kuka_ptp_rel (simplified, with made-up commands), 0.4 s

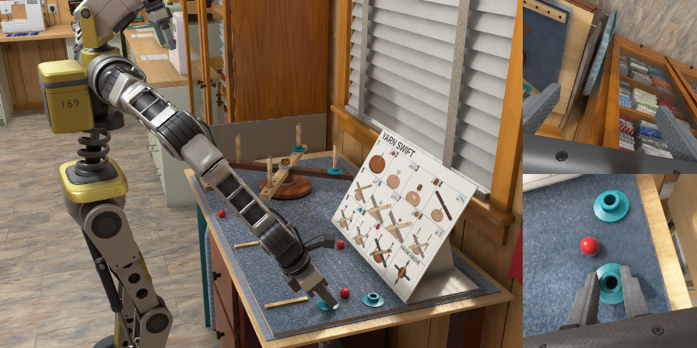R joints 58 81 -117 49 7 28 -85, 345 -705 31, 57 -8 -82, -15 -99 0, 25. L joints 148 80 -107 121 -70 108 -137, 324 340 437, 26 0 -97, 0 100 0, 110. Torso joints 471. Base. Camera -227 -1614 778, 38 84 -39, 90 -43 -2

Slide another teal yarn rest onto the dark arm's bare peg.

R: PTP_REL {A1 10.88, A2 11.28, A3 2.47, A4 21.34, A5 -37.73, A6 -8.76, A7 29.44}
R: GRIP(0.5)
L: PTP_REL {A1 -0.01, A2 -0.05, A3 -0.01, A4 -0.05, A5 0.00, A6 -0.01, A7 -0.01}
